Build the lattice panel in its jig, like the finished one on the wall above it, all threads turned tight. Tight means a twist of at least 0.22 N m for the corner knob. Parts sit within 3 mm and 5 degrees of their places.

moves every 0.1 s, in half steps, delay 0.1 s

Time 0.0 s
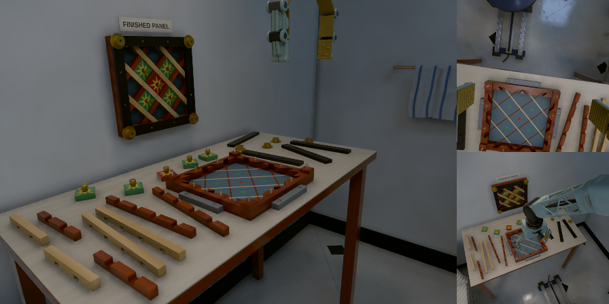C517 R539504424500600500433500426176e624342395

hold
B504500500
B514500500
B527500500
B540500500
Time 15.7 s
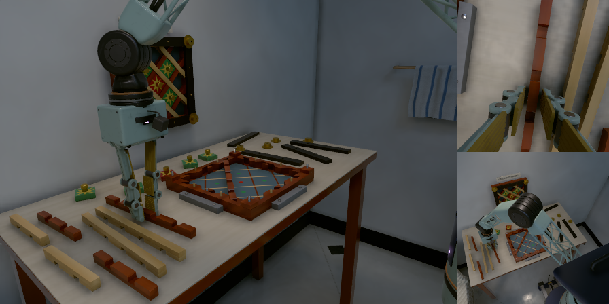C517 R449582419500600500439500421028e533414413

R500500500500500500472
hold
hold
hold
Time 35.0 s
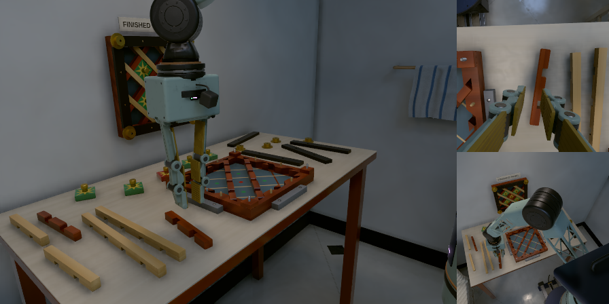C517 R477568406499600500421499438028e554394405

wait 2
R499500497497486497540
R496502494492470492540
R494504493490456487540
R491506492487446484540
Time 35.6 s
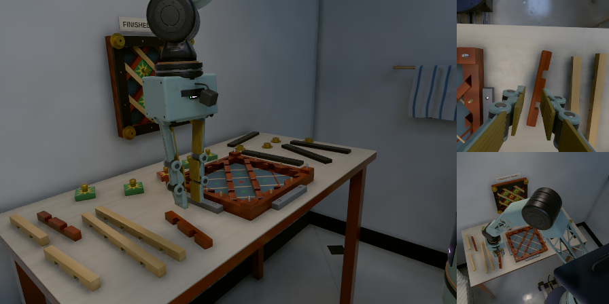C517 R477568405502600498428500431028e553395406

R491506492488440482540
R491506492488438482540
R491506492491438481540
R491506492495438481540
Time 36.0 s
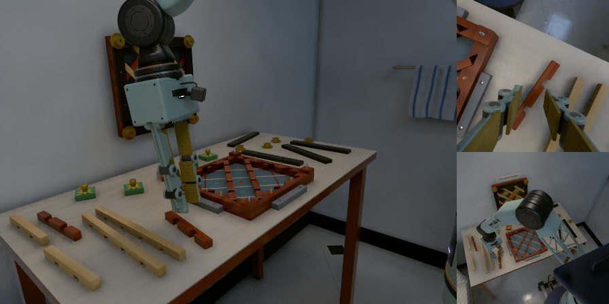C517 R475569404514599494457500410040e545402407

R491510492498438480540
R491514492501438478540
R491522492503438477540
R491528490507438479540
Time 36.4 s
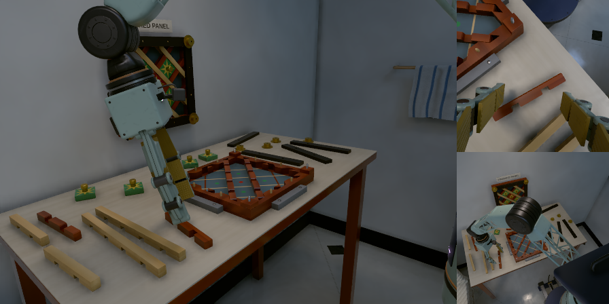C517 R473571402531595501507499400104e535412402

R491532492510440482540
R492530494510444482540
R492522494510454487529
R493516495508466492500
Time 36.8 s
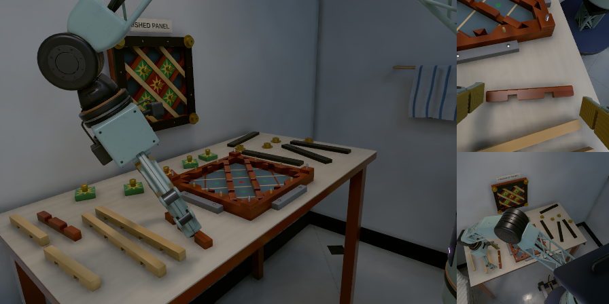C517 R471576400539590518544499410154e526423391

R499508497506482496500
hold
hold
hold
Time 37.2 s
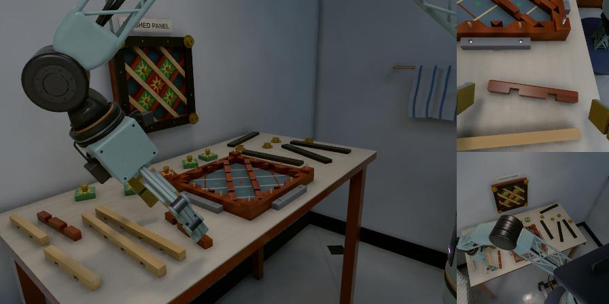C517 R470579400540586531561500421176e524427386

R506510502
R510518507
R513524510
R511522509
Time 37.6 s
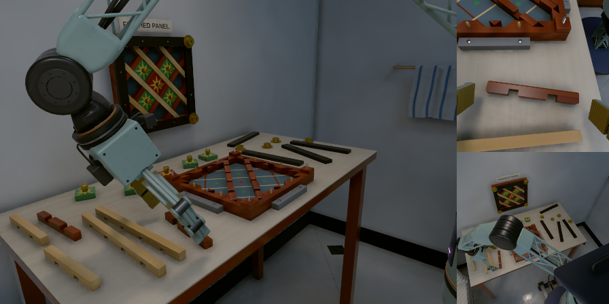C517 R471580400540586531561500421176e524427386

R510520507
R510518507
R507512505
hold
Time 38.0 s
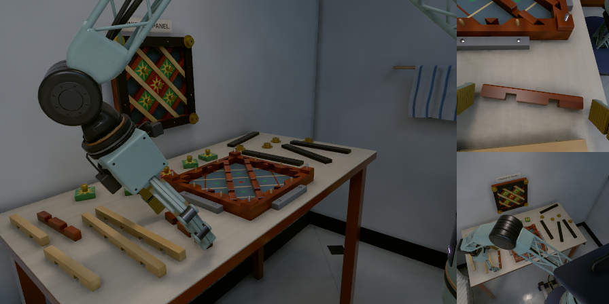C517 R473585402540586531561500421176e523428387

hold
R500498500499500502460
R500500500499500502460
R500500500500500500460
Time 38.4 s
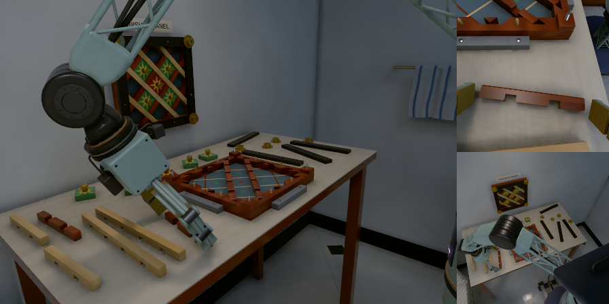C517 R474585402539587531561500421176e523428387

R500500500500500500460
R500500500500500500460
R500500500500500500490
R500502500500500500490
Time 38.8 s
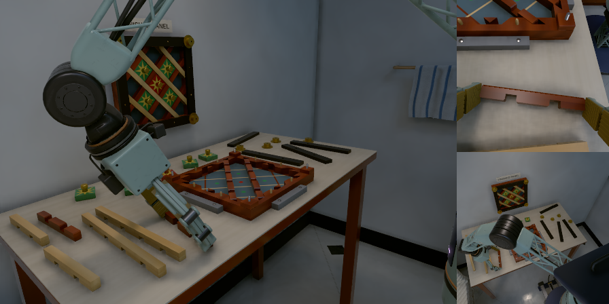C517 R474585402539587531561500421161e523428387

R500500500500500500490
hold
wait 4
R500496500496494505500
R502492501491488511500
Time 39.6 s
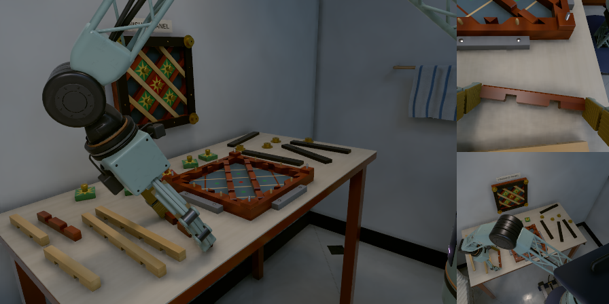C517 R474585402539587531561500421161e523428387

R502490501487484516500
R500492500484484517500
R502492501482484516500
R502492501479482517500
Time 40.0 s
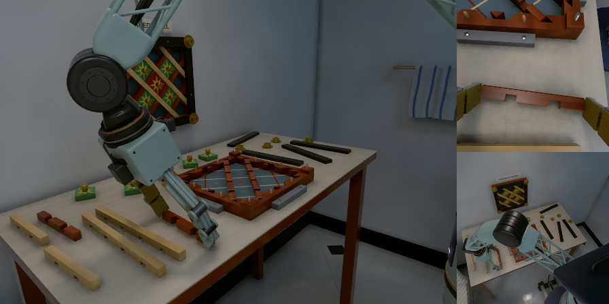C517 R474584402528592527569500428161e529419389

R502492501479482519500
R502494501477482518500
R502498501475482518500
R502498501472480519500
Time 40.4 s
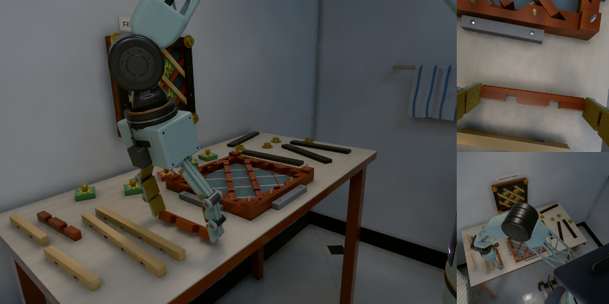C517 R474583402515597518577500436161e538409394

R501498503472482519500
R501496503471484518500
R501498503472486514500
R501500503473488512500
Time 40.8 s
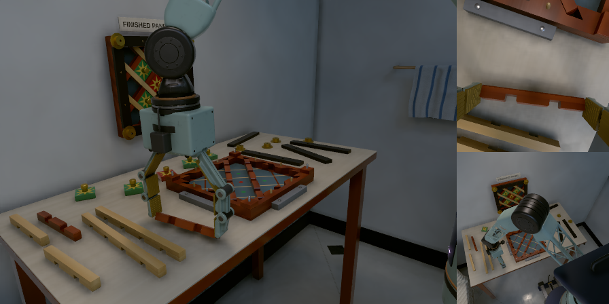C517 R475582403499600499586501449161e544402404

R501502503473490512500
R501500503473490512500
R501498503471492512500
R500500500471494512500
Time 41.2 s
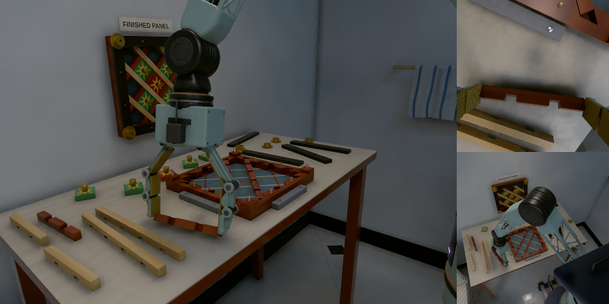C517 R475582403491598482590501456161e547400413

R500500500468494513500
R500502500468496513500
R497502501471498512500
R498504499471500512500
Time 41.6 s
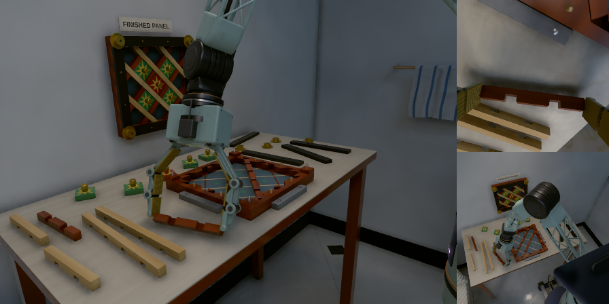C517 R475582404483591463592500460161e546402424

R498504499474500510500
R499504502474500510500
R500506500476500509500
R499506502479500508500
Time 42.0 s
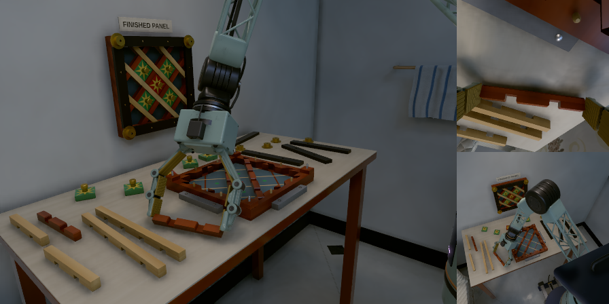C517 R475583404478583449592500460161e543407435

R500506500484500506500
R500502500489500504500
hold
hold
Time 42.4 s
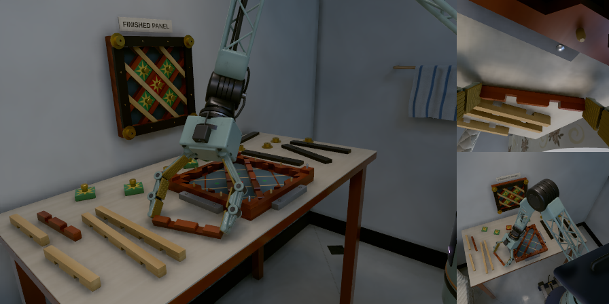C517 R475584404473574438592500460161e540412442

R500502500
R500502500501500498515
hold
hold
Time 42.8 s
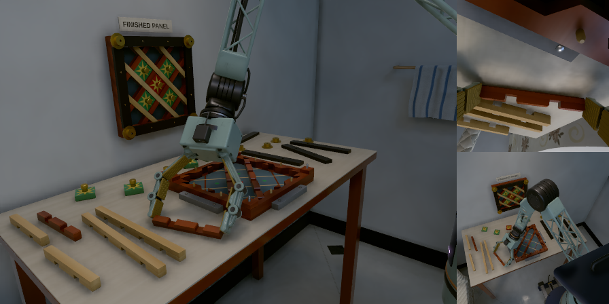C517 R475584404473574438592500460161e540412442

R500502500
hold
hold
R501498503
R505484513
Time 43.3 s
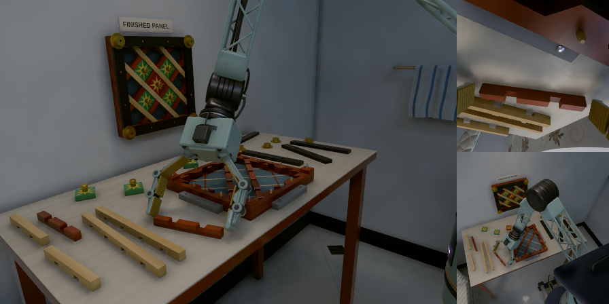C517 R475585404474574439592500460176e540413442

R511468524503502499500
R513456525514508493500
R508458517527514488500
R502466505533516484500
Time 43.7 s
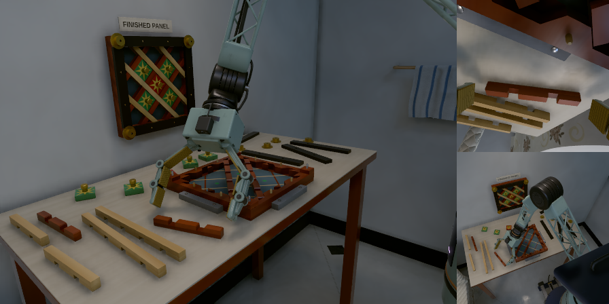C517 R477580408473575440591500459176e546407442

R498478499534516482500
R495484496531516483460
R494486493526514485460
R495486496523512486460
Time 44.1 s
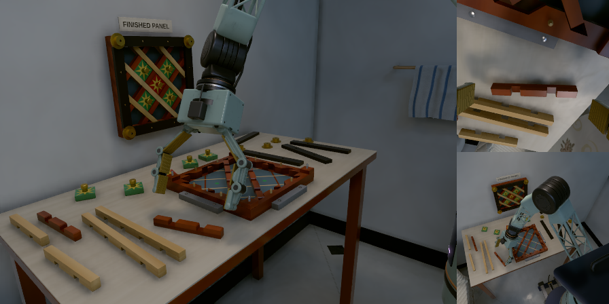C517 R477574409477590462585499447176e554396427

R495490496522512485500
R495488496522514485460
R495488496519520486460
R498490495516524487460
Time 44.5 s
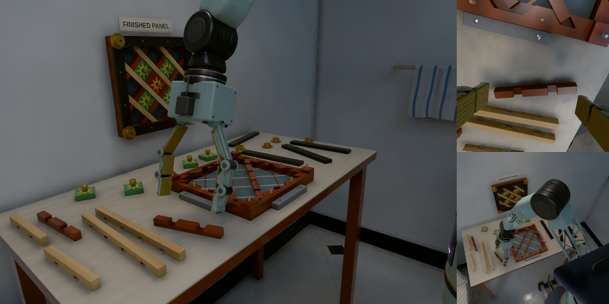C517 R476571408484596478580499439135e556393418

R498492495514526487460
R498494495514528487460
R497496497511540490460
R496496494508554492460
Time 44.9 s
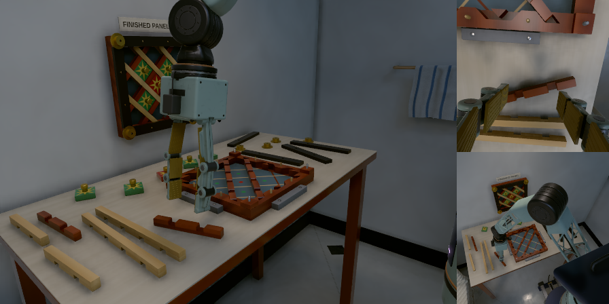C517 R476569407489599489569499428084e556392411

R498498495505562493465
R499498493503566493500
R498498495503568493500
R496498494501570492500
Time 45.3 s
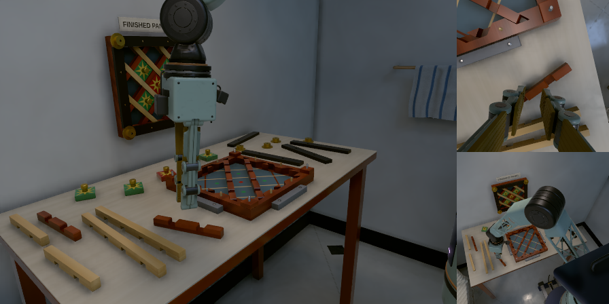C517 R475569406493600497531500405028e556393406

R497498492501568494500
R496498494501566494500
R496498494498558495500
R499502497498544495500
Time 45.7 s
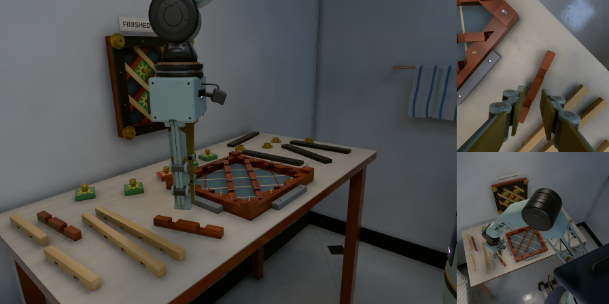C517 R475568404498600500481500402028e554394404

R500500500499526497500
R499500497500512500500
hold
hold
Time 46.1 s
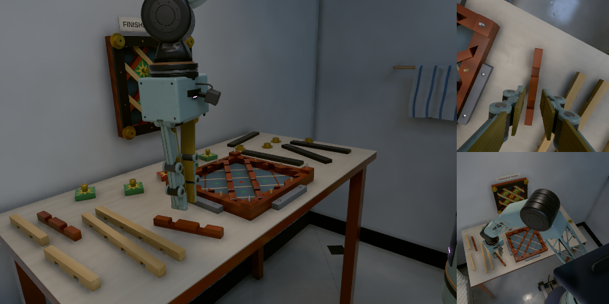C517 R474568404500600500460500408028e553395404

hold
R500518500500498500500
R500538500
R500552500
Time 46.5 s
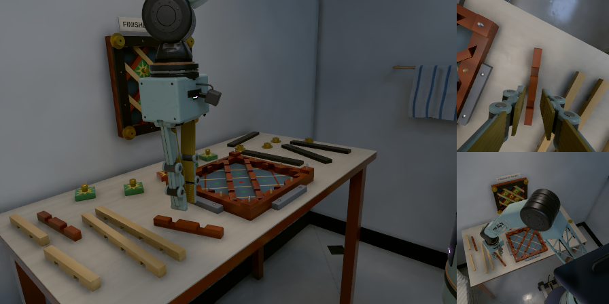C517 R474569404500600500460500408028e552395404

R500550500
R501544498
R500534500
R502516501
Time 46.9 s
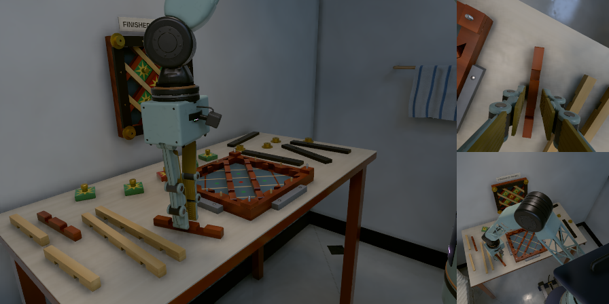C517 R474580404500600500460500408028e546401404

hold
hold
R500500500500500500472
hold
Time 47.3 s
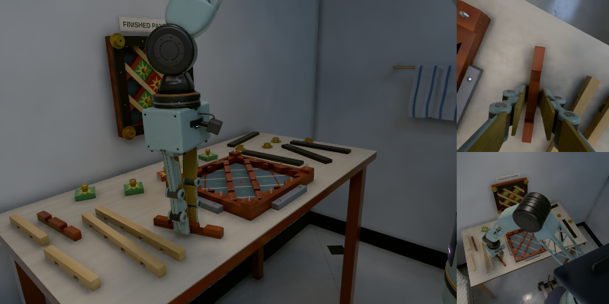C517 R474582404500600500460500408028e545402404

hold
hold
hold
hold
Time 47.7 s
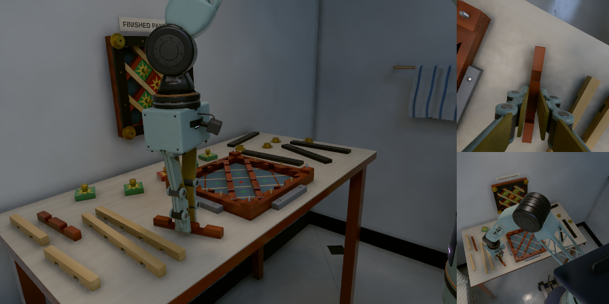C517 R474582404500600500460500408015e544402404

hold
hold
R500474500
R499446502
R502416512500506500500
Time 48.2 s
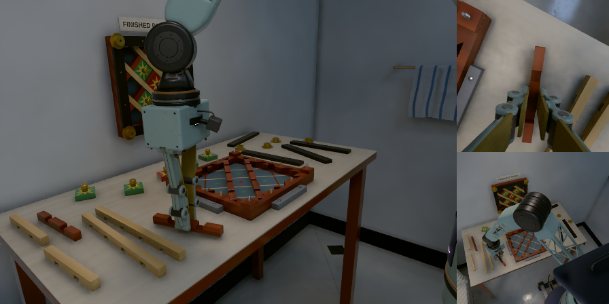C517 R474579404500600500460500408015e545401404

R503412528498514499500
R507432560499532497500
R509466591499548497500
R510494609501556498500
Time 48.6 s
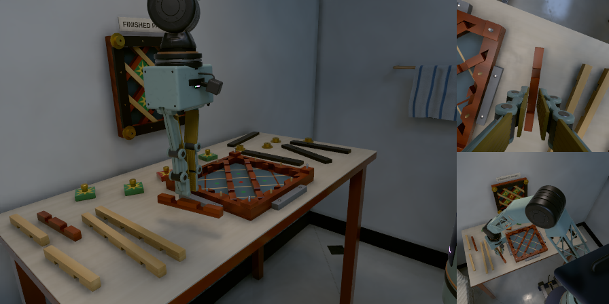C517 R475563412499600500446499416015e556392407

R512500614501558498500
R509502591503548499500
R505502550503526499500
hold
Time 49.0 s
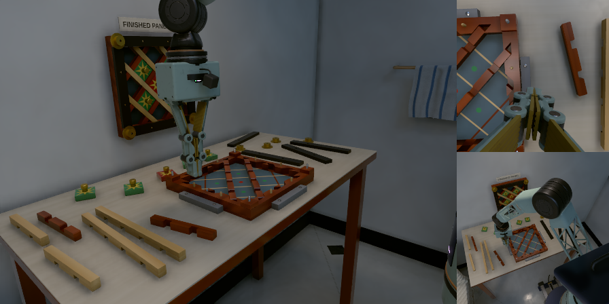C517 R477563433500600498419499441000e557392420

hold
R497504488505512504540
R493506475508526506540
R491508466514534508540
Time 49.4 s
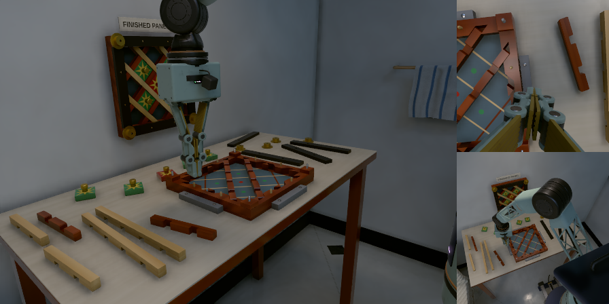C517 R477563432499600500415499447001e557392420

R489510460518536508540
R491510459518538508540
R491510461517538505540
R490510463518538503540
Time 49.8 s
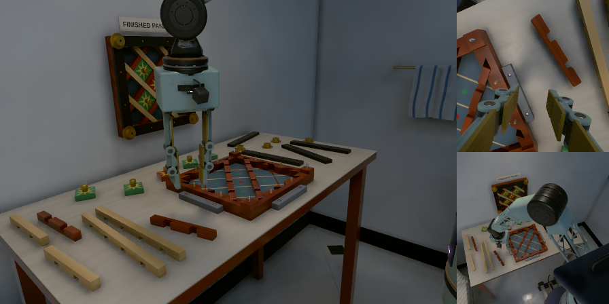C517 R475565424495599513404499471057e557392410

R490512458520540504540
R490512457521542502540
R491518455522544501540
R489524456522544499540
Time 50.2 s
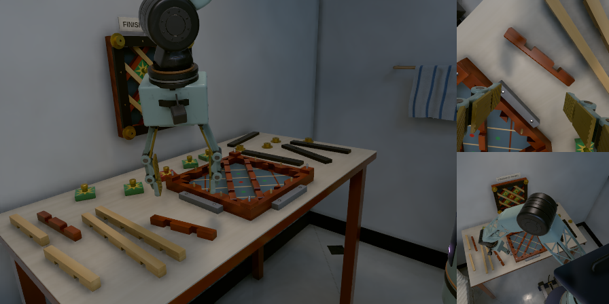C517 R473567415499596527400500500114e552396399

R490528457521540496540
R491530461519538495540
R492532464518536495500
R492532464516534494500
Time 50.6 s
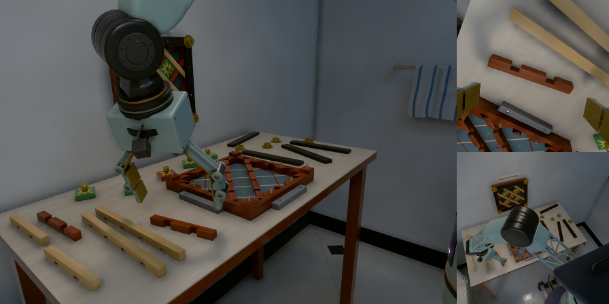C517 R471573407512591539404500529171e541407387

R494528469513530495500
R495522476511522496500
R499510487505512498500
hold
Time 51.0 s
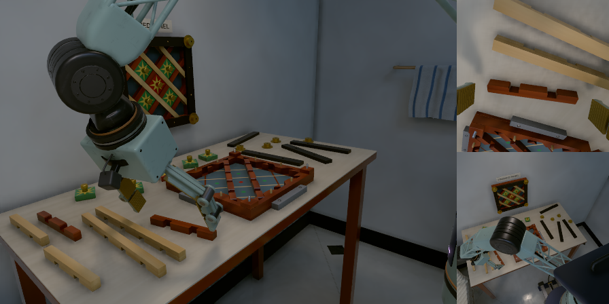C517 R470578400524587544412500547176e531419380

hold
hold
R501510507
R502520512
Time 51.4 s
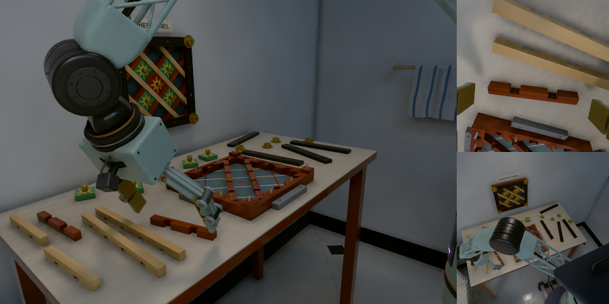C517 R470578400524587544412500548176e530420379

R503526512
R506524511
R506520511
R504518511
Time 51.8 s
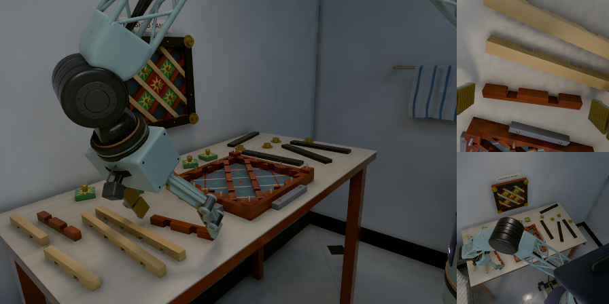C517 R471583403524586544412500548176e528422380

R502510505500498500500
hold
hold
R500500500500500500460
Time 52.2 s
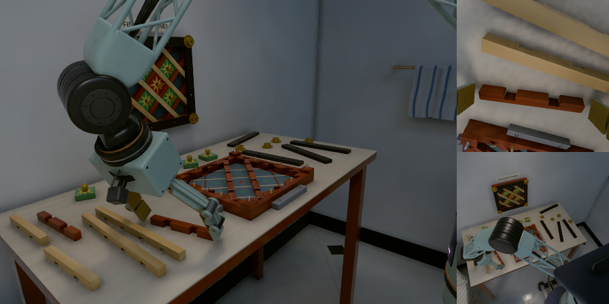C517 R471585404524586544412500547176e527423381

R500502500500500500460
R500502500500500500460
R500500500
R500500500500500500460
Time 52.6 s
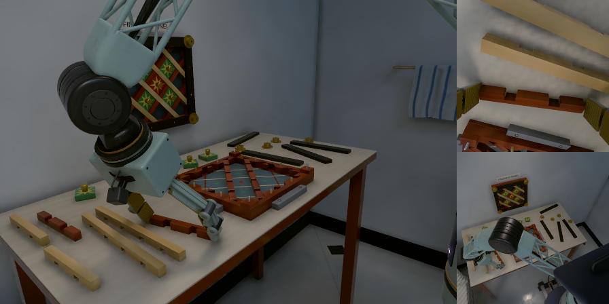C517 R471585404524586544412500547164e527423381

R500500500500500500490
R500500500500500500490
R500500500500500500490
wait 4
R500496500493500506500
R500492500485498509500
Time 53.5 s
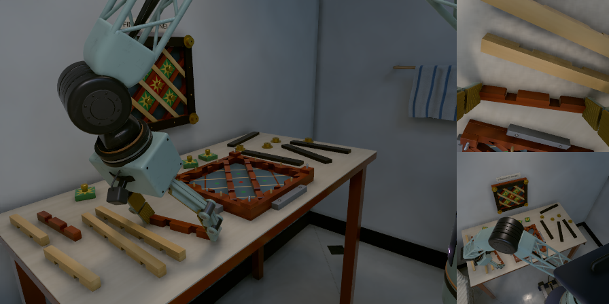C517 R471585404524587544412500547161e527423381

R501490503480498511500
R500492500478498510500
R501492503476498511500
R502492501473496512500
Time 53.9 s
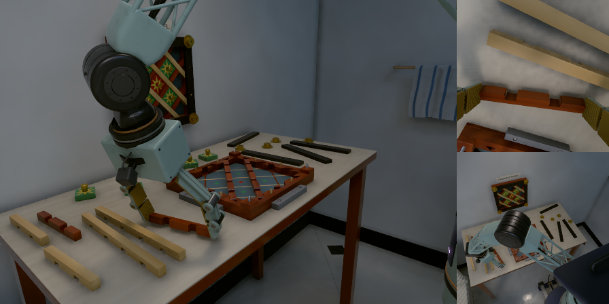C517 R471584404517592535411499546161e533416386

R501494503470496513500
R501496503468498513500
R501498503468498514500
R501498503466498514500
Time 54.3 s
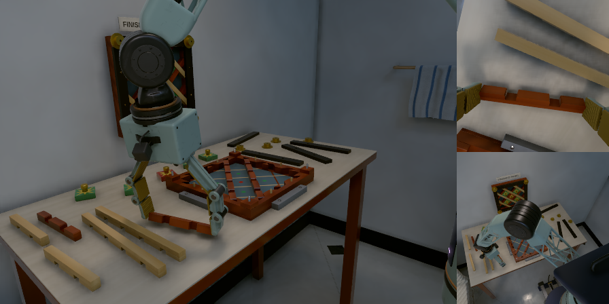C517 R472583404506599514410500543161e539408396

R501498503465496515500
R500500504465498515500
R500500504466498514500
R501498503468498513500
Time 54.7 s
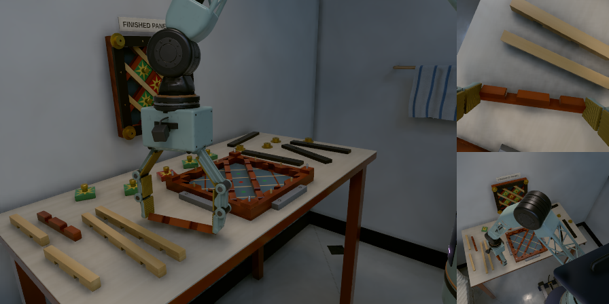C517 R472583405495600492409499541161e544403407

R499498502468498513500
R502500501468500513500
R501502503468500513500
R501502503468498513500
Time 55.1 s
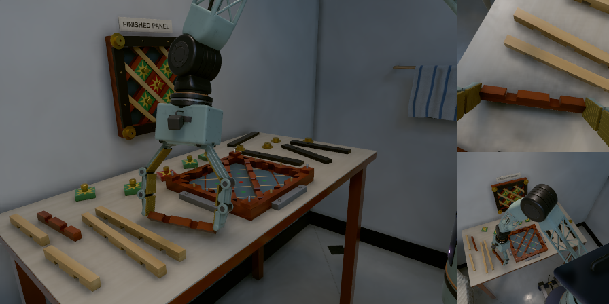C517 R472583405487595472409500541161e545402419

R499502502468498513500
R500504500468500513500
R500506500471500512500
R499506502473500512500
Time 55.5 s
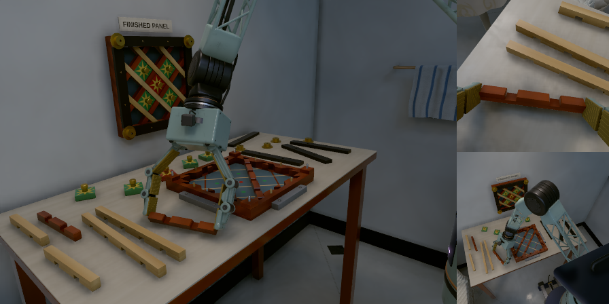C517 R472583406480587456408500540161e544406430

R497504501474500510500
R497506501476500509500
R500506500484500506515
R500504500492500503500
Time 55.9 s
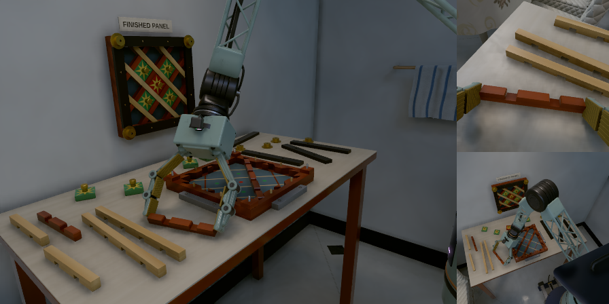C517 R472585406474576441408500540161e540412441

hold
hold
hold
hold
